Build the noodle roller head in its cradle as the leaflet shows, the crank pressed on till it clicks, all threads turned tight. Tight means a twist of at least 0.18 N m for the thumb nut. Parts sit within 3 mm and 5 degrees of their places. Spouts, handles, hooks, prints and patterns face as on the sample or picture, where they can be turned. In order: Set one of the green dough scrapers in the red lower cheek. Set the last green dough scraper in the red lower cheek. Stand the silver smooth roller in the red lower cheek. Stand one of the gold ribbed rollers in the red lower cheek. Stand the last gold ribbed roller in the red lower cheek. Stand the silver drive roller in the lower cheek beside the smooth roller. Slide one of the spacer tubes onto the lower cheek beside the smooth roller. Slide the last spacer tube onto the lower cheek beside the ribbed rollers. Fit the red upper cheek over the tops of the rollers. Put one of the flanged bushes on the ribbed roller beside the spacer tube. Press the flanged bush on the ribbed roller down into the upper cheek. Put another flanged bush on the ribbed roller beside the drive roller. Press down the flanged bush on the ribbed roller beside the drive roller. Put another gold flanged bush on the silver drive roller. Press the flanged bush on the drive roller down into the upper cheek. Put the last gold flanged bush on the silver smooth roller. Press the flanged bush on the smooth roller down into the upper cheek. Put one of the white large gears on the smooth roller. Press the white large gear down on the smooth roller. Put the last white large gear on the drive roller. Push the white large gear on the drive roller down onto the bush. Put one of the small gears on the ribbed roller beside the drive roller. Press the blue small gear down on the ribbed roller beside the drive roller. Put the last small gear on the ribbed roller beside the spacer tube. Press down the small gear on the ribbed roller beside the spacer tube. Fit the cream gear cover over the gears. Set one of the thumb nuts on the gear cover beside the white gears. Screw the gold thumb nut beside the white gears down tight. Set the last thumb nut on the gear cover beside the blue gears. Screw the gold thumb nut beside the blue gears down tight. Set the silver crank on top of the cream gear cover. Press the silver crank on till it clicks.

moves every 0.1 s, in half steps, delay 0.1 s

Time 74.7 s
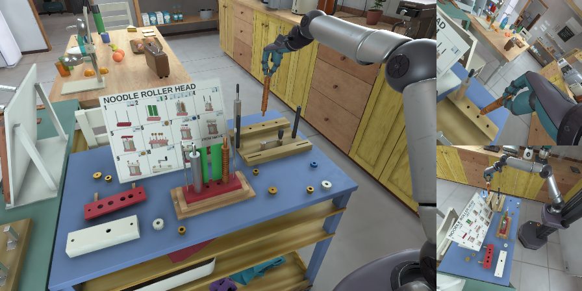C537 R543589479490599514444483581001t516538624i524553625m507553625r490543556l478542551e589545366

R496424410500502500500
R493446390
R492466374500504500500
R488484365
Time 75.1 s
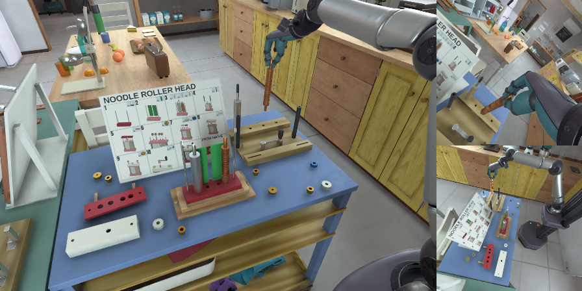C537 R542577464491598515445483582001t516538624i524553625m507553625r489543556l478542551e590534353

R485498360500504500500
R479506358
R475510359498504501500
R469510358
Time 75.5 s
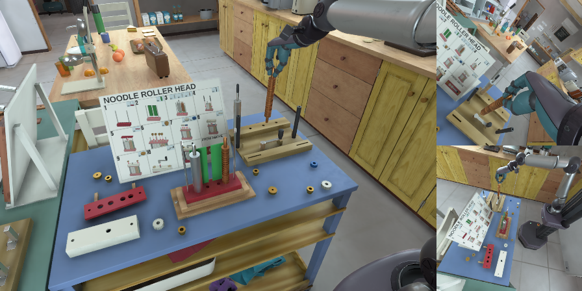C537 R539577441491598515447482583001t516538624i524553625m507553625r489543556l478542551e592522332

R464510361499504498500
R458510363
R450510365499504498500
R443510370
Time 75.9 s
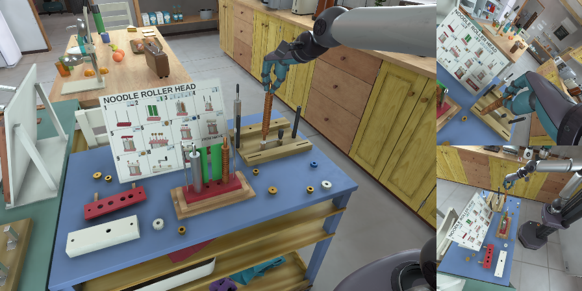C537 R533579418491598515449483584001t516538624i524553625m507553625r489543556l478542551e593517313

R436510372
R428514380500502500500
R422516388500504500500
R417522406
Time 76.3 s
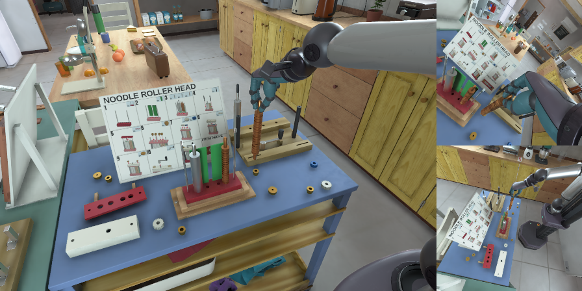C537 R522581397492599515450483585001t516538624i524553625m507553625r489543556l478542551e596517300

R411528427498504501500
R411538455
R415546486
R425552513
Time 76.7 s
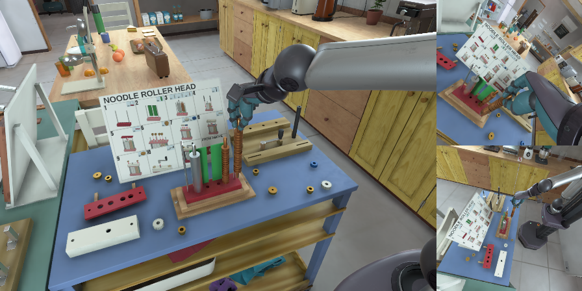C537 R507587385492599515452483586001t516538624i524553625m507553625r489543556l478542551e596517302

R437552532501502502500
R451546542
R465536542
R480524535
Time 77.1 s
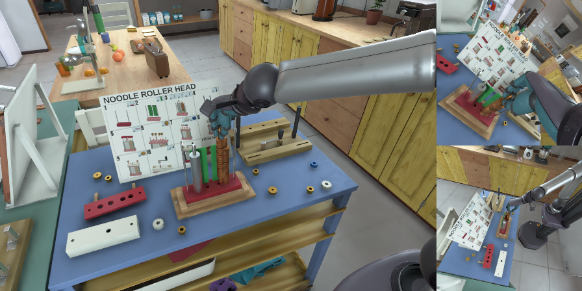C537 R496595390492599515452483586001t516538624i524553625m507553625r489543556l478542551e588518315

R489514524
R496506512500500500500
hold
hold
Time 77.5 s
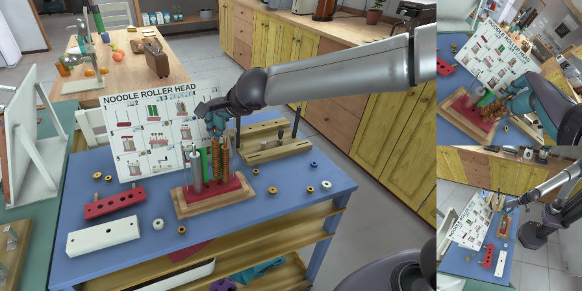C537 R494599394492599515452483586001t516538624i524553625m507553625r489543556l478542551e584520321

hold
hold
hold
R504498499
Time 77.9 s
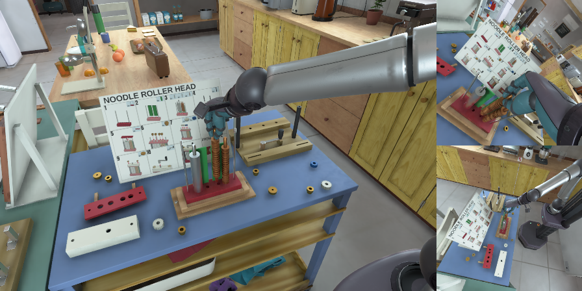C537 R494599394492599515452483586001t516538624i524553625m507553625r489543556l478542551e584520321

R506496501
hold
Rt500511496i499495498m499495498
hold
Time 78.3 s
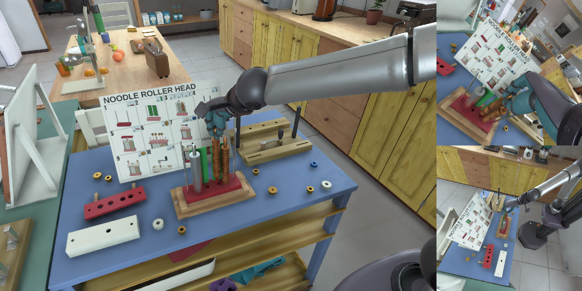C537 R494599395492599515452483586001t516538624i524553625m507553625r489543556l478542551e584520321

hold
hold
hold
hold
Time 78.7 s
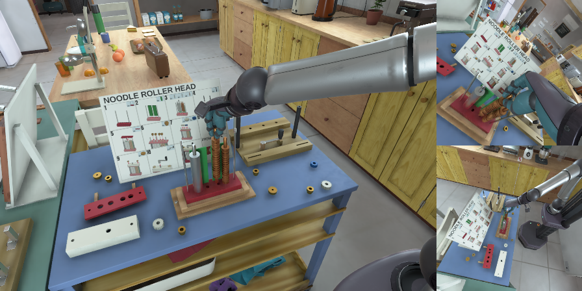C537 R494598395492599515452483586000t516538624i524553625m506554625r489543556l478542551e584520321

R503498498
R503500498502500499500
R503502498
R503504498503500498500
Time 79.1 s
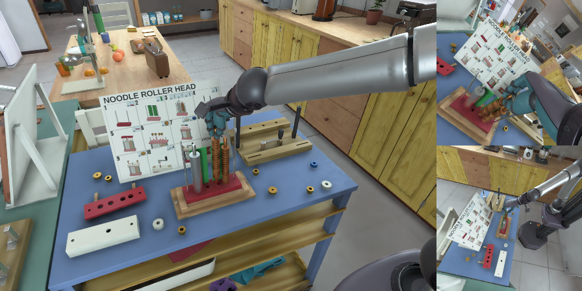C537 R494599395492599515452483586000t516538624i524553625m506554625r489543556l478542551e584520321

R505504497503500498500
R505504497503500498500
hold
R504500499502500499500
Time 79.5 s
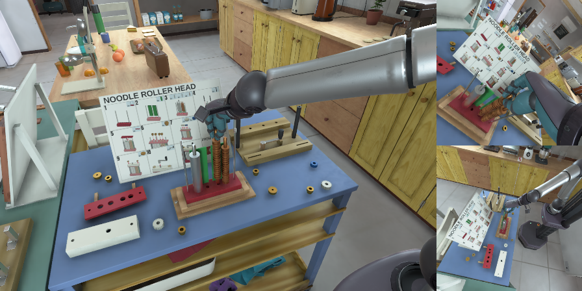C537 R495600395494598517452482586000t516538624i524553625m506554625r489543556l478542551e584520321

R504500499
hold
hold
hold
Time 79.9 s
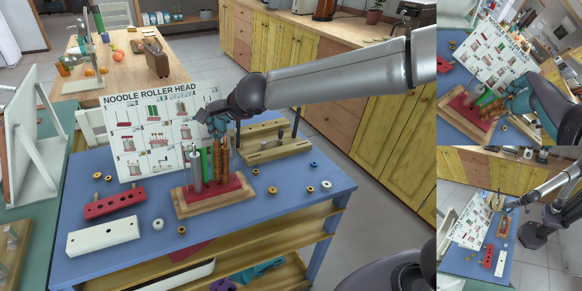C537 R495600395494598517452482586000t516538624i524553625m506554625r489543556l478542551e583520321

hold
hold
hold
hold
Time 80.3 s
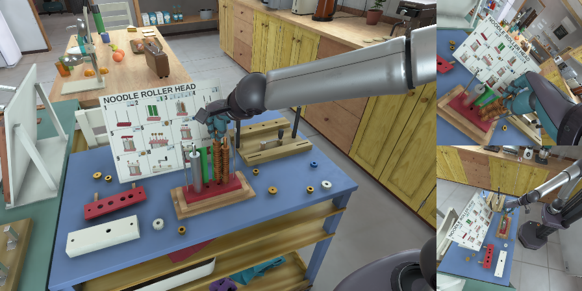C537 R495600395494598517452482586000t516538624i524553625m506554625r489543556l478542551e583520321

R503500498
R503502498
R503506498
R502506499
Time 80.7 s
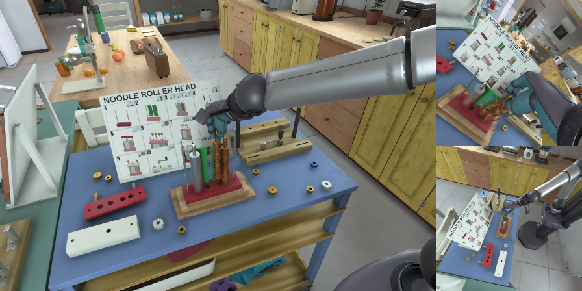C537 R495601395494598517452482586000t516538624i524553625m506554625r489543556l478542551e583520321

R502508499
R502510499
R503510498
R503510498
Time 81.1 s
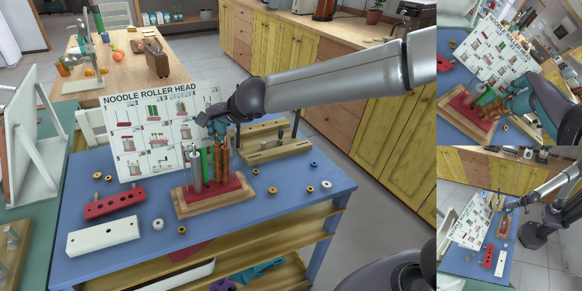C537 R495603395494598517452482586000t516538624i524553625m506554625r489543556l478542551e583520321

R503510498
R503510498
R502510499
R502510499
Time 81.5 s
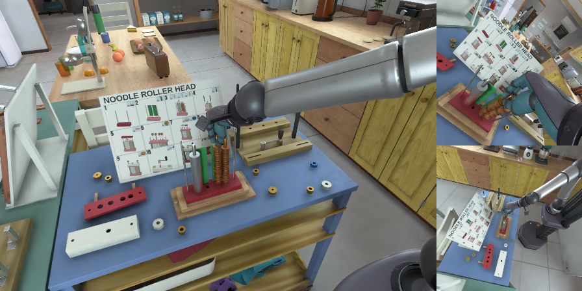C537 R495605395494598517452482586000t516538624i524553625m506554625r489543556l478542551e582520322

R503510501
R504510499
R504510499
R503508498
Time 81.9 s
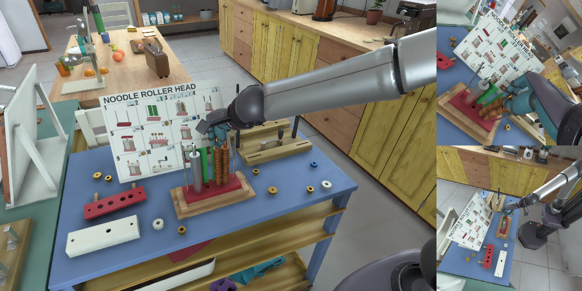C537 R495607395494598517452482586000t516538624i524553625m506554625r489543556l478542551e581520322

hold
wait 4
Rt500508497i499496498m500496497
R502494499t500500499i500502500m500502499r500500502l500500502
R502482499t500493500i501509500m501509500r501498507l501497505
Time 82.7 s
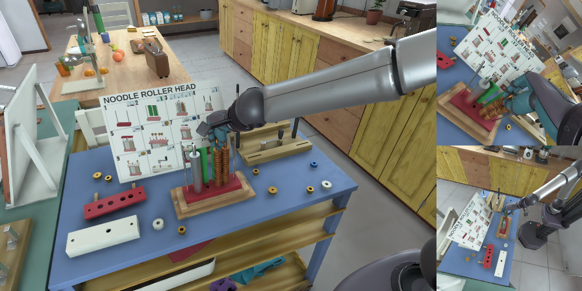C537 R495608395494598517452482586000t516539624i524553625m506554625r489543556l478542551e581520323

R502462499t500490501i501511500m501511500r501498509l501496506
R503436498t499491501i499510500m500509500r500499506l501498506
R504414499i499505500m500504500r500499503
R504392502i499501500r500500502
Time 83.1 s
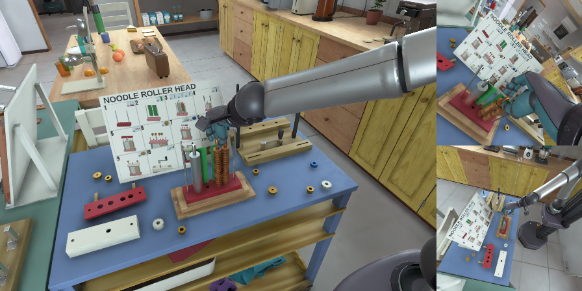C537 R495603395494598517452482586020t515530624i525564625m506565625r490540565l479538558e582520321

R505378508r500500501
R511378531500502500500
R518392557500506500500
R525428586498508501500
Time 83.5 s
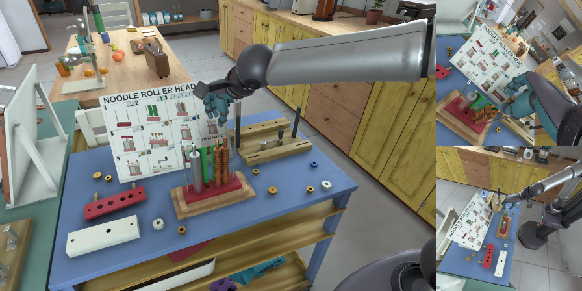C537 R496585397494598518453482586023t515528624i524565625m506566625r490540566l479539559e587519318

R532464611496510501500
R536496625496512501500e487522575
R537514629496512501500
R538522628498512501500
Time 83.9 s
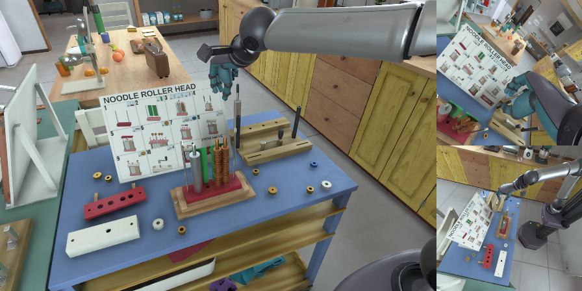C537 R499576413495599516457484589023t515528624i524565625m506566625r490540566l479539559e585521325

R538524628498512501500
R538526628498514501500
R538526628498514501500
R538526628498512501500
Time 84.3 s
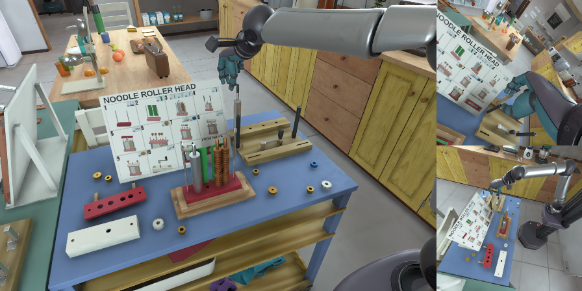C537 R505580435496599514464485592023t515528624i524565625m506566625r490540566l479539559e582526340

R538526628497512502500
R535528623496512501500
R532532615498512501500
R529538596498510501500
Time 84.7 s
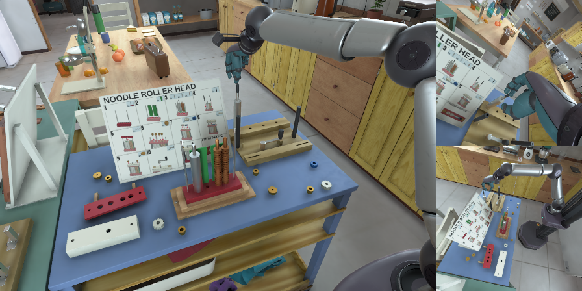C537 R510585456497599512470488595023t515528624i524565625m506566625r490540566l479539559e578537355

R524540573
R516538547500504500500
R509532525
hold
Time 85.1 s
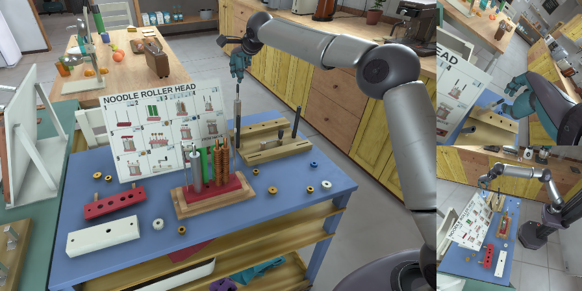C537 R514591470497599511475489596023t515528624i524565625m506566625r490540566l479539559e575547365

R503508501
R502502499
hold
hold
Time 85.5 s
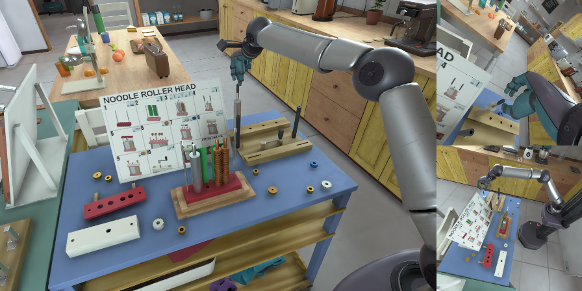C537 R514594472497599511475488596023t515528624i524565625m506566625r490540566l479539559e574548366

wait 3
R503498498
hold
hold
R502508499t500505500i500496500m500496500
R502522499
R502536499t500505500i500496500m500496500
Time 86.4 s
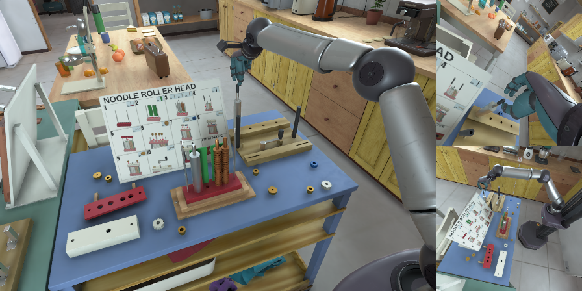C537 R514595472497599511475488596018t515530624i524563625m506563625r490540566l479539559e574548366

R502542499t500504500i500496500m500496500
R503538498t500504500i500496500m500496500
R503530498t500504500i500495500m500495500
Rt500504500i500495500m500495500
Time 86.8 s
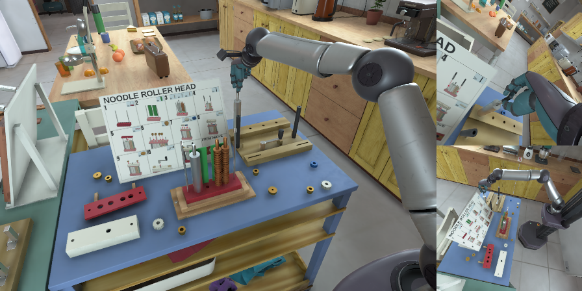C537 R514602472497599511475488596008t515535624i524558625m506558625r490540566l479539559e574548366

Rt500505500i500495500m500495500
Rt500501500i500499500m499500500
Rt501505498i499498499m500499499r500500499
Rt501509496i499496498m500497498r500500497l500500498
R502500499t501511496i499495498m500495498l501500497
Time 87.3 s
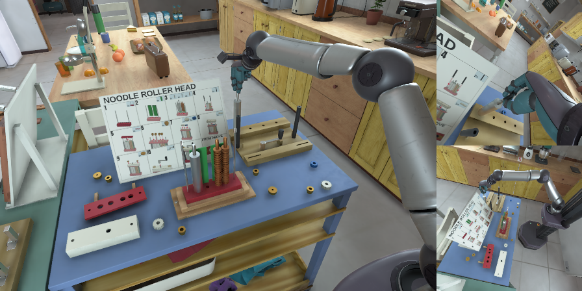C537 R514603472497599511475488596003t515538624i524555626m506556625r490540565l479539559e574548366

Rr500500497
Ri499495498m499495498r500500497l501501497
Rr500500497
Rr500500497l500500498
Rt501510497r500500497l500500498
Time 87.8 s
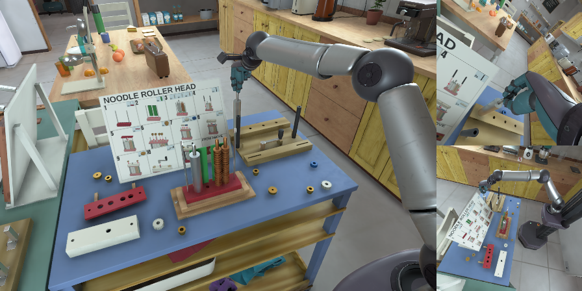C537 R514603472497599511475488596000t515539624i524555625m505554625r490540561l479540555e574549366

hold
hold
Rr500501498l500501498e487498494
Re475496488
Re467494483
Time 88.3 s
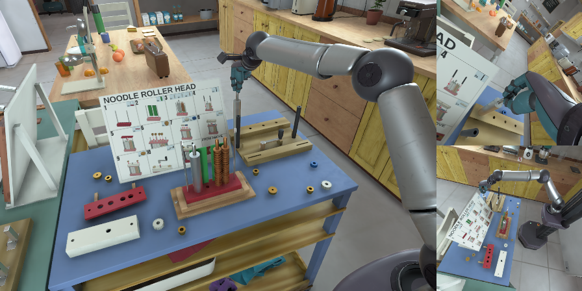C537 R514603472497599511475488596000t515540624i524555625m505554625r490540558l479540552e574548366

Rr499501499l500501499e465496482
Re463498484
Re463500484
Rr500502499e466502484
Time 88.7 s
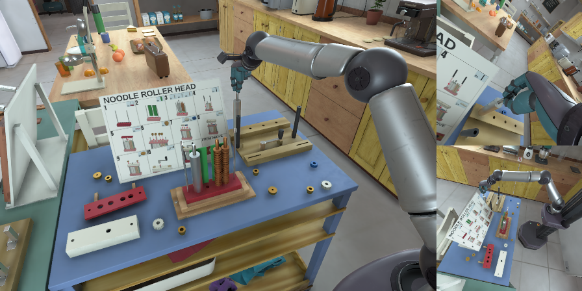C537 R514603472497599511475488596000t515540624i524555625m505554625r490541556l478541551e569547363

R502494499
R502486499
R503472498
R503454498
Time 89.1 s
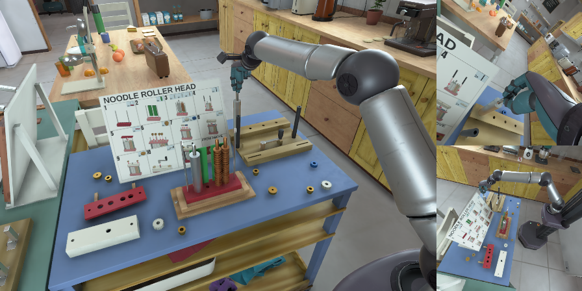C537 R514603472497599511475489596000t515540624i524555625m505554625r490543555l478541551e564547361

R504432495
R506414494
R508396487
R514386477
